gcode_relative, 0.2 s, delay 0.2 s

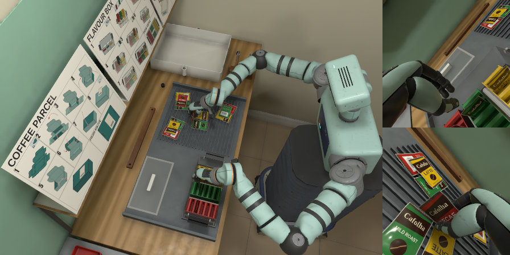R 666 -172 38, 0 0 -100, 98 -19 0, 0, tips 13 35 104, 18 46 105, 4 47 105. L 614 212 156, 4 -1 -100, -96 28 -4, 10, tips 12 -28 104, 18 -51 105, 3 -51 105. Base. Camera 655 699 1343, 1 -52 -85, -100 -7 2

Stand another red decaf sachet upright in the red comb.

T1 G91 G1 X10.7 Y38.9 Z29.4 A7.7 B-4.5 C2.4 S0.0
T2 G91 G1 X22.2 Y-32.6 Z23.3 A-12.1 B0.9 C2.6 S21.7
